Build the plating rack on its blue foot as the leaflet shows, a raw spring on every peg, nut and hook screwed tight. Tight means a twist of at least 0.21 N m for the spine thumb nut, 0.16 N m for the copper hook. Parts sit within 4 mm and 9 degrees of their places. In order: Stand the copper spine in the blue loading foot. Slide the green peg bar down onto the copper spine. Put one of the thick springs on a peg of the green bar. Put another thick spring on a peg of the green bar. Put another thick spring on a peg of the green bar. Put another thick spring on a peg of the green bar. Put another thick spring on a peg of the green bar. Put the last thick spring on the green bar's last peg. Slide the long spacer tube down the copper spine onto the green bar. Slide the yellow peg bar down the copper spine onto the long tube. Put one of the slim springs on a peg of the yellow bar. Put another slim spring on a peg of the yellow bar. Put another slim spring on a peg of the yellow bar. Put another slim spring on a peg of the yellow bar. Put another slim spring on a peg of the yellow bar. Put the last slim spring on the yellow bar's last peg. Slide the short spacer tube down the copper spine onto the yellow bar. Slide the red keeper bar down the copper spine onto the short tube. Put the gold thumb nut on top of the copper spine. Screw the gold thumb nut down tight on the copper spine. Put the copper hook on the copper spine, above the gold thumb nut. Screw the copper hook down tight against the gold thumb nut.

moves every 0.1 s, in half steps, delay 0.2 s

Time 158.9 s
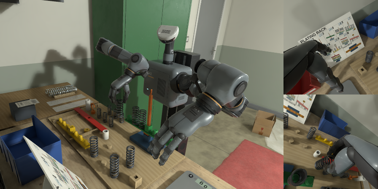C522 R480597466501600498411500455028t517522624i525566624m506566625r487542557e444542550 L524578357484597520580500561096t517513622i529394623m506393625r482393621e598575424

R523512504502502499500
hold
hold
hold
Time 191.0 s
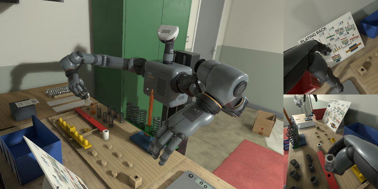C522 R430601488559581500499501400022t517526624i525563624m506564625r487542557e432576595 L524578357484597520580500561096t517513622i529394623m506393625r482393621e598575424

R584448457499512498500e500470483
R585448459497510499500e501468480
R585450459498510501500
R587448458500512500500
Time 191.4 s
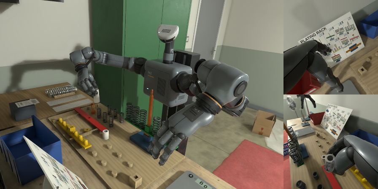C522 R447589476559581495490501401021t516526623i525563624m506565625r486542556e431570590 L524578357484597520580500561096t517513622i529394623m506393625r482393621e598574424

R587448458500512500500
R587448458500512500500
R587448458500510500500
R587448458499510498500e512454450
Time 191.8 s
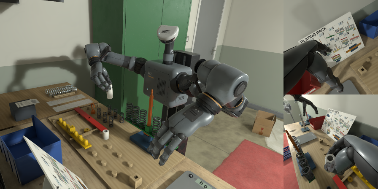C522 R466578467558581490482501402021t516526623i525563624m506565625r486542556e431563583 L524578357484597520580500561096t517513622i529394623m506393625r482393621e598575424

R585448459497512499500
R585448459498512501500
R587448458500510500500
R587448458500510500500
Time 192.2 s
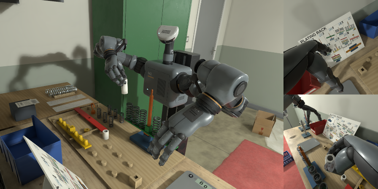C522 R485567457557581485474501403021t516526623i525563624m506565625r486542556e434553572 L524578357484597520580500561096t517513622i529394623m506393625r482393621e598575424

R585448459500512500500e539446441
R582452462498512501500e543448446
R564476472497508499500e535466458
R542498481499506498500
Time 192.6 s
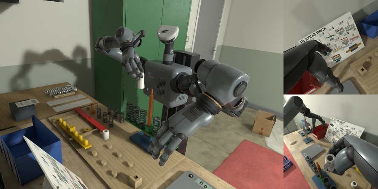C522 R504555448556581481466501406021t516526623i525563624m506565625r486542556e441542558 L524578357484597520580500561096t517513622i529394623m506393625r482393621e598575424

R518504491
hold
hold
hold
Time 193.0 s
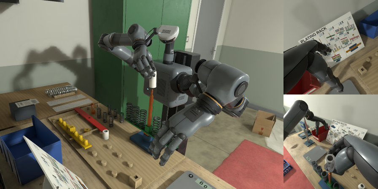C522 R515553443555581478462501408021t516526623i525563624m506565625r486542556e447537551 L524578357484597520580500561096t517513622i529394623m506393625r482393621e598575424

Rt504527491m500484493
R503504501500500504500
R503508501499500509500
R505510502501500508500
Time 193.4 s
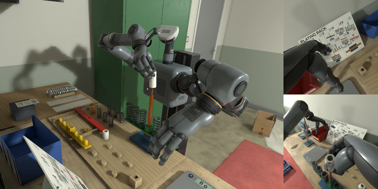C522 R514553443555581478462501408021t516526624i525563624m506565625r486542556e447537551 L524578357484597520580500561096t517513622i529394623m506393625r482393621e598575424

R505510502501498508500
R504510500
R502510499501500502500
R500512500
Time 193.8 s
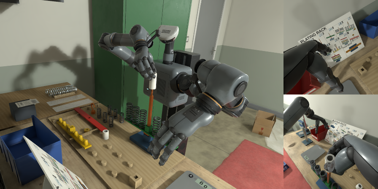C522 R515555444550584479462499407021t517526624i525563624m506564625r486542556e448536550 L524578357484597520580500561096t517513622i529394623m506393625r482393621e598575424

R501512502
R501510502
R498510501
R498512501
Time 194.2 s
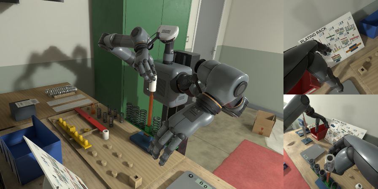C522 R515558444549584479462499407021t517526624i525563624m506564625r486542556e447537550 L524578357484597520580500561096t517513622i529394623m506393625r482393621e598575424

R500512500
R500510500
R500510500
R500510500
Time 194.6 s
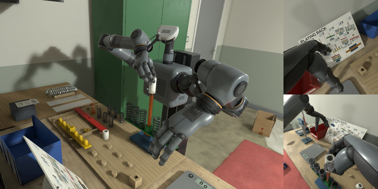C522 R515560444549584479462499407021t517526624i525563624m506564625r486542556e447538550 L524578357484597520580500561096t517513622i529394623m506393625r482393621e598575424

R500510500
R500512500
R500512500
R500510500
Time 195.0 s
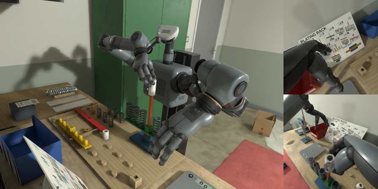C522 R515562444549584479462499407021t517526624i525563624m506564625r486542556e446539550 L524578357484597520580500561096t517513622i529394623m506393625r482393621e598575424

R501510502
hold
R500502500
hold
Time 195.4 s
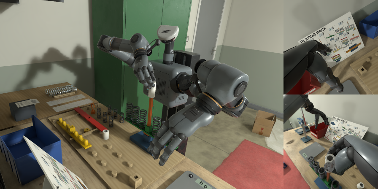C522 R515565444549584479462499407021t517526624i525563624m506564625r486542556e446539550 L524578357484597520580500561096t517513622i529394623m506393625r482393621e598575424

hold
R500524500
R500548500t502527491e494512500
R500562500e491516499 L500500500
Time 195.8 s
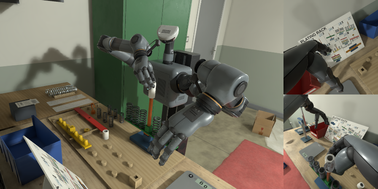C522 R515566444549584479462499407021t517526624i525563624m506564625r486542556e446540550 L524578357484597520580500561096t517513622i529394623m506393625r482393621e598575424

R498568501
R500572500
R500570500
R500570500
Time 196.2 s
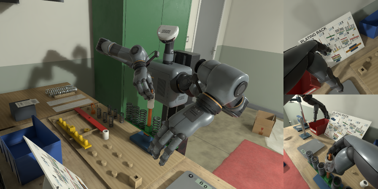C522 R515580444549584479462499407021t517526624i525563624m506564625r486542556e444544549 L524578357484597520580500561096t517513622i529394623m506393625r482393621e598575424

R500568500e492530490
R500558500
R500546500
R500536500
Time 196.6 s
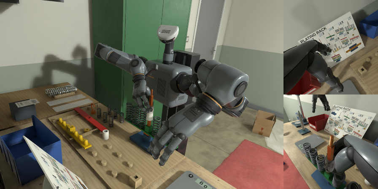C522 R515595443549584479463499407021t517526624i525563624m506564625r486542556e441551547 L524578357484597520580500561096t517513622i529394623m506393625r482393621e598575424

R500526500
R501514502
hold
hold
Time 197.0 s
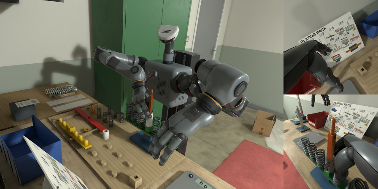C522 R515602443549584479462499407021t517526624i525563624m506564625r486542556e440556546 L524578357484597520580500561096t517513622i529394623m506393625r482393621e598575424

hold
Rt502520494i499491497m500488495
R500500500t500507499i500497500m500496499
Rt500499500i500501500m500501500
R500502500t500499500i500501500m500501500
Rt500499500i500502500m500502500
R498496501t500498500i500502500m500502500
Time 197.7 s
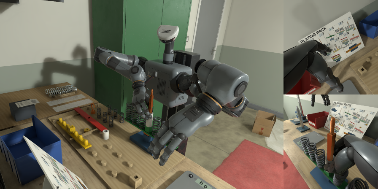C522 R515602444549584479462499407025t517524624i525565625m506566626r486542556e440557546 L524578357484597520580500561096t517513622i529394623m506393625r482393621e598575424

R485472506t500495500i501506500m500507500r500499502
R468450511500502500500t500490499i501511500m500512499r500499505
R440456516503506501500t500490500i501512500m500512499r500499505e492466549
R416470517503508503500t500494500r500499506e487476559
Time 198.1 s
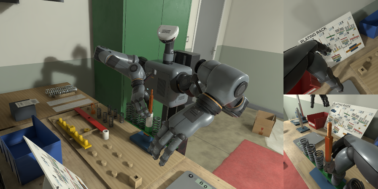C522 R513598444549584479462499407033t517520624i526569625m506570626r487542557e440555547 L524578357484597520580500561096t517513622i529394623m506393625r482393621e598575424

R402490514503510503500t500498500m500503500r500499505e485492558
R398506509503512503500r500499504e486502551
R398518509502514504500i500501500r500500503e487508547
R401524510502514506500
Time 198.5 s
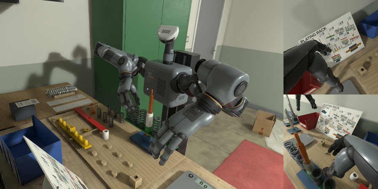C522 R494594447547586477456500410050t517513624i526579625m506580625r487540565e437551559 L524578357484597520580500561096t517513622i529394623m506393625r482393621e598575424

R403532511504512505500r500500501
R405540511503512503500
R407542510503512503500
R405544511504514505500
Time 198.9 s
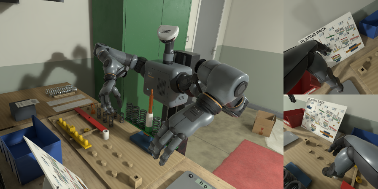C522 R472600449542587475447500415050t517513623i527580625m506580625r487540567e434553568 L524578357484597520580500561096t517513622i529394623m506393625r482393621e598575424

R405542511502514506500e495516519
R407542510502512504500e496512517
R407542510503512503500
R407542510504514505500
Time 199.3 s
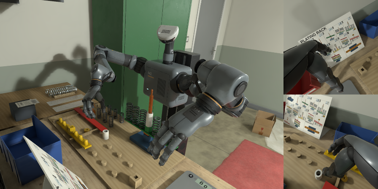C522 R451609451537589473439500420050t517513623i527580625m506580625r487540567e432558574 L524578357484597520580500561096t517513622i529394623m506393625r482393621e598575424

R407544510502514506500
R409542509502512504500
R419536509503512503500
R434528507502510504500
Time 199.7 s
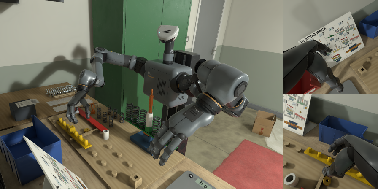C522 R430619453531591471432500427050t517513623i527580625m506580625r487540567e431562576 L524578357484597520580500561096t517513622i529394623m506393625r482393621e598575424

R463516504
hold
hold
hold
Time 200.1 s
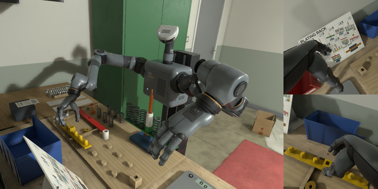C522 R418624454528591471428500430051t517513623i527580625m506580625r487540567e431565575 L524578357484597520580500561096t517513622i529394623m506393625r482393621e598575424

R500500500
R500504500t500503500i500497500m500497500
R502518499t500505500i500495500m500495500e500504494
R501532497t500505500m500495500e500506494
